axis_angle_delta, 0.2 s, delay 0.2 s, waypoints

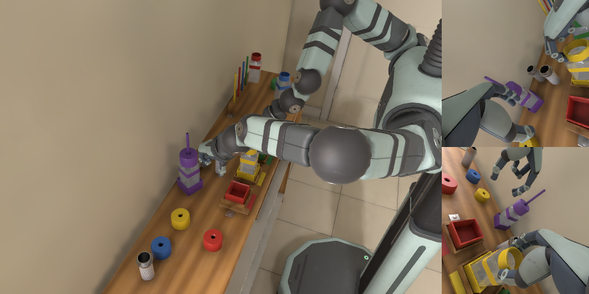R 444 96 132, 2 0 -100, 95 31 2, 34, tips 12 15 104, 20 60 105, 5 62 104, -8 36 47. L 502 242 169, 1 -1 -100, -87 50 -1, 48, tips 12 -9 104, 20 -70 106, 5 -70 105, -8 -34 55. Base. Camera 245 875 875, 26 -69 -68, -93 -37 2

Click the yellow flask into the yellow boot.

right position: -0.2 -0.1 -1.5; rotation: -0.38 0.89 -0.25 1.2; gripper: 1.9; thumb: 0.4 3.5 -1.3; index: -0.2 -1.7 -0.5; middle: -0.1 -1.6 -0.5; ring: 0.0 -0.1 0.1
left position: 0.1 0.1 -0.1; rotation: 0.43 0.90 -0.04 0.1; gripper: 4.8; thumb: 0.0 0.0 0.0; index: 0.0 0.0 0.0; middle: 0.0 0.1 0.0; ring: 0.0 0.0 0.0
base: 0.0 0.1 0.0
